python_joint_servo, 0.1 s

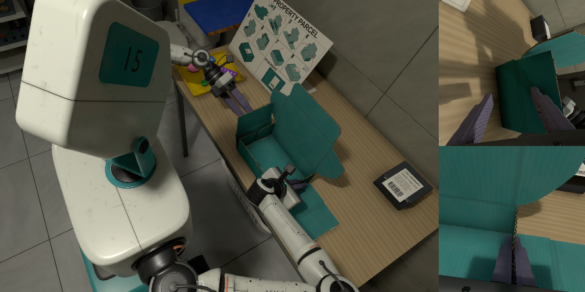R joints 88 37 -109 122 -155 78 101, 546 -127 28, 79 0 -62, 0 -100 0, 3. L joints 86 70 -99 103 -38 37 11, 508 171 87, 31 -81 -49, 0 -52 85, 70. Torso joints 285. Base. Camera 73 -311 891, 30 44 -85, 87 -49 5
right.servo_j([1.541, 0.644, -1.903, 2.129, -2.714, 1.361, 1.766])
right.gripper.move(0.003)
left.servo_j([1.499, 1.227, -1.720, 1.805, -0.669, 0.653, 0.183])
left.gripper.move(0.070)
torso.move(0.285)
base.move(0.000, 0.000, 0.000)

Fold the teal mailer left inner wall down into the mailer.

right.servo_j([1.540, 0.646, -1.904, 2.131, -2.721, 1.360, 1.770])
right.gripper.move(0.000)
left.servo_j([1.529, 1.183, -1.746, 1.838, -0.740, 0.605, 0.272])
